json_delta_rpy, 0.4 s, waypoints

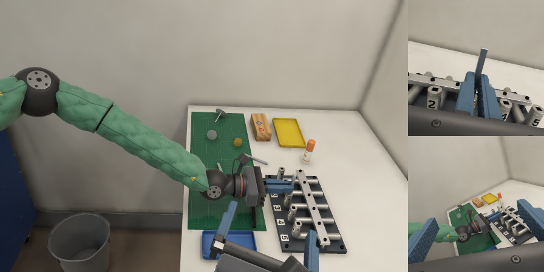R 558 -460 357, 96 25 -7, 24 -96 -13, 110. L 926 -402 99, 55 -84 0, -84 -55 0, 7. Camera 231 -529 750, 69 41 -60, 54 -84 5

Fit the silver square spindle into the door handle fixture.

{"right": {"position": {"x": 0.1, "y": 0.1, "z": 0.0}, "rotation": {"roll": 0.0, "pitch": -0.1, "yaw": 0.0}}, "left": {"position": {"x": -0.4, "y": 0.1, "z": -10.9}, "rotation": {"roll": 0.1, "pitch": 0.0, "yaw": -0.1}, "grip": 0.00}}
